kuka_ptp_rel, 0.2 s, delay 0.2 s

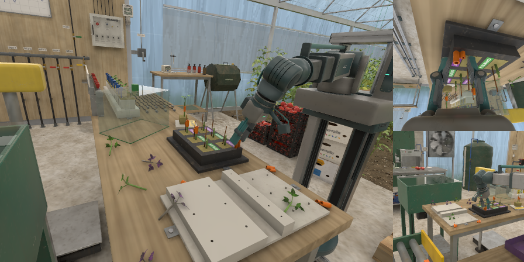R joints -16 86 87 86 -24 -86 -88, 685 91 937, 13 -39 -91, 96 28 2, 33. Torso joints 695. Camera 1099 543 1174, -46 -81 -35, -88 47 7

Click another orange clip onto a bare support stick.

PTP_REL {A1 0.16, A2 0.05, A3 0.1, A4 0.1, A5 0.38, A6 -0.14, A7 0.15}
